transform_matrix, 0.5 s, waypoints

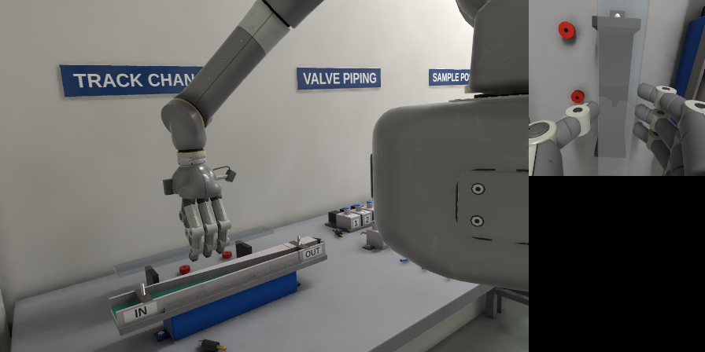R 634 -220 92, 0 0 -100, -90 44 0, 46, tips 0 -35 175, 30 34 178, 0 34 178, -30 34 178. Base. Camera 111 346 361, 51 -84 -17, -86 -51 -7
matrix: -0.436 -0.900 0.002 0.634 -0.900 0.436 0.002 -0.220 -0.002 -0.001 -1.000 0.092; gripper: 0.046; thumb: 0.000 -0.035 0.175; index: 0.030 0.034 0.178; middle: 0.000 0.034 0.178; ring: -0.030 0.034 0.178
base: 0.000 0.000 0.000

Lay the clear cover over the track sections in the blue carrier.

matrix: -0.436 -0.900 0.002 0.555 -0.900 0.436 0.002 -0.183 -0.003 0.000 -1.000 0.136; gripper: 0.031; thumb: 0.000 -0.010 0.167; index: 0.030 0.020 0.174; middle: 0.000 0.019 0.175; ring: -0.030 0.020 0.175
